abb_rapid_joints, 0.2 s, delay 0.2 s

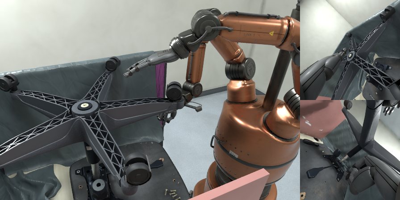R joints -14 35 -13 136 -6 -53 -12, 498 -89 990, 45 12 -88, 85 22 47, 0, tips 18 37 67, 14 41 105, 5 37 62, -9 33 56. L joints -12 31 14 65 -27 48 2, 608 40 1284, 13 -6 -99, -91 39 -15, 24, tips 47 -87 63, 22 -120 82, 4 -126 89, -15 -122 82. Torso joints 153. Camera 868 600 1593, -35 -78 -52, -92 40 1
T_ROB_R: MoveAbsJ [-14.2,35.3,-13.1,136.1,-5.8,-52.8,-12.2], vmax, fine, tool0;
T_ROB_R: g_MoveTo 0.0;
T_ROB_R: Set_thumb [17.9,37.2,67.3];
T_ROB_R: Set_index [14.4,40.5,104.7];
T_ROB_R: Set_middle [5.2,36.6,62.4];
T_ROB_R: Set_ring [-8.5,33.5,55.9];
T_ROB_L: MoveAbsJ [-12.3,30.7,14.0,64.7,-26.7,48.5,2.2], vmax, fine, tool0;
T_ROB_L: g_MoveTo 23.5;
T_ROB_L: Set_thumb [46.9,-87.2,62.6];
T_ROB_L: Set_index [22.3,-120.2,81.9];
T_ROB_L: Set_middle [3.8,-126.4,88.9];
T_ROB_L: Set_ring [-15.1,-121.8,81.6];
Set_torso [152.9];

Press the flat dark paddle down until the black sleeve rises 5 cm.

T_ROB_R: MoveAbsJ [-14.0,34.9,-13.2,136.1,-6.1,-52.5,-12.1], vmax, fine, tool0;
T_ROB_R: Set_thumb [18.2,37.3,67.9];
T_ROB_R: Set_index [13.7,40.5,104.7];
T_ROB_R: Set_middle [5.1,36.4,63.2];
T_ROB_R: Set_ring [-8.5,33.5,55.8];
T_ROB_L: MoveAbsJ [-12.3,30.3,14.0,65.0,-26.5,48.7,2.1], vmax, fine, tool0;
T_ROB_L: g_MoveTo 24.0;
T_ROB_L: Set_thumb [46.7,-87.3,62.6];
T_ROB_L: Set_index [22.5,-120.9,81.3];
T_ROB_L: Set_middle [3.8,-128.8,85.3];
T_ROB_L: Set_ring [-15.1,-121.6,81.8];
